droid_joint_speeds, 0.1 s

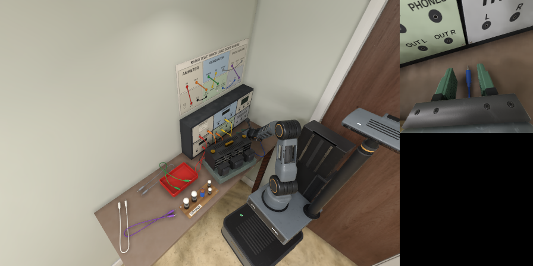R joints 114 19 125 127 28 32, -77 -492 42, 5 -84 -54, -100 -7 2, 42. Torso joints 365. Base. Camera 767 248 1039, -40 -62 -68, -84 54 1

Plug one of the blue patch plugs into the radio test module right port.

[-0.04, 0.06, -0.03, 0.11, -0.05, 0.03, 0.74, 0.000, 0.000, 0.000, 0.00]
